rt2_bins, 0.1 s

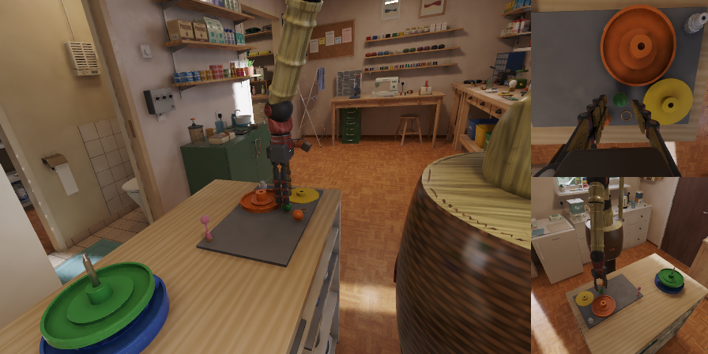R 569 -241 77, 0 0 -100, 18 -98 0, 50. Base. Camera 174 428 458, 53 -76 -37, -84 -54 -10

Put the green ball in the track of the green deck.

0 128 128 124 128 128 128 158 128 128 128
